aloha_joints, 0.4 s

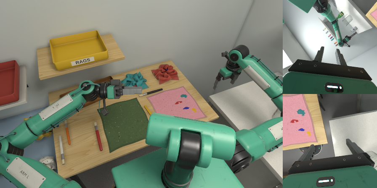R joints -1 86 21 108 93 -110 18, 428 -563 181, 0 0 -100, 0 -100 0, 110. L joints 89 41 -77 116 -4 39 -39, 415 -40 364, -41 -91 5, 72 -35 -59, 40. Torso joints 621. Base. Camera -68 157 921, 61 -27 -74, -39 -92 1
[1.562, 0.713, -1.351, 2.021, -0.077, 0.685, -0.688, 0.36, -0.011, 1.509, 0.361, 1.885, 1.622, -1.922, 0.312, 1.00, 0.621, 0.000, 0.000, 0.000]

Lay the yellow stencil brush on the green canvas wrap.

[1.546, 0.739, -1.349, 2.061, 0.284, 0.175, -0.234, 0.36, -0.012, 1.510, 0.361, 1.885, 1.622, -1.921, 0.312, 1.00, 0.621, 0.000, 0.000, -0.001]
